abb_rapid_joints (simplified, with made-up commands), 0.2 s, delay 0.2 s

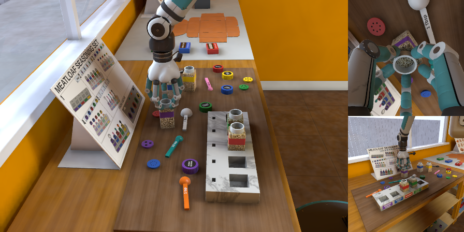R joints 13 73 67 0 40 -107, 686 -144 104, 0 0 -100, -7 100 0, 42, tips 0 -29 147, 25 -8 146, 17 24 147, -17 24 147, -26 -8 147. Torso joints 887. Base. Camera 671 837 660, -1 -85 -53, -100 4 -4
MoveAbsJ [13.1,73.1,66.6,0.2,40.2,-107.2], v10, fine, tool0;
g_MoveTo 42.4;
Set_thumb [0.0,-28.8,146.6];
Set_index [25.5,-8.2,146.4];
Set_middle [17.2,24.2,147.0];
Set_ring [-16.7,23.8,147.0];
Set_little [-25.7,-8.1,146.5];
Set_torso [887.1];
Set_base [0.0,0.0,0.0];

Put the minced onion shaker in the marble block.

MoveAbsJ [13.0,72.7,67.0,0.1,40.1,-107.1], v20, fine, tool0;
g_MoveTo 15.4;
Set_thumb [0.0,-2.3,133.0];
Set_index [-4.9,0.9,126.3];
Set_middle [-2.4,-2.4,127.9];
Set_ring [3.6,-4.2,127.8];
Set_little [4.3,0.5,127.7];
